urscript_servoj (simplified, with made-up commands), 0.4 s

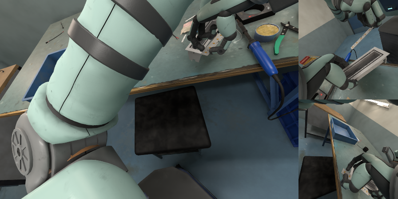R joints 117 21 -55 82 -104 87 153, 461 180 138, -18 -1 -98, -2 100 0, 5, tips 15 26 91, 17 48 92, 5 38 53. L joints 146 16 140 77 27 132 6, 594 244 90, -23 -6 -97, -11 99 -3, 32, tips 13 -16 104, 17 -61 105, 4 -61 105. Torso joints 57. Camera 259 61 356, 17 54 -83, 67 -67 -31
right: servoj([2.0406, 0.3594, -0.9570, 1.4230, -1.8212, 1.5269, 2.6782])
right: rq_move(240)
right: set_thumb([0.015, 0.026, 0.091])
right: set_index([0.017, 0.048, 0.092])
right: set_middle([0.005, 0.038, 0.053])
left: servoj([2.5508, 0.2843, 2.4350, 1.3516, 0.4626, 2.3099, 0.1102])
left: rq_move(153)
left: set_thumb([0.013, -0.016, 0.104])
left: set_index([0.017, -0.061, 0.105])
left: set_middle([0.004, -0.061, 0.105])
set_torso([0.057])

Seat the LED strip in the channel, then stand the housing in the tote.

right: servoj([2.0589, 0.2997, -0.9697, 1.2836, -1.7878, 1.5420, 2.5875])
right: rq_move(255)
right: set_thumb([0.016, 0.037, 0.086])
right: set_index([0.017, 0.037, 0.086])
left: servoj([2.5384, 0.2111, 2.4311, 1.3149, 0.5320, 2.3344, 0.1685])
left: rq_move(201)
left: set_thumb([0.014, -0.035, 0.100])
left: set_index([0.017, -0.049, 0.102])
left: set_middle([0.004, -0.053, 0.103])
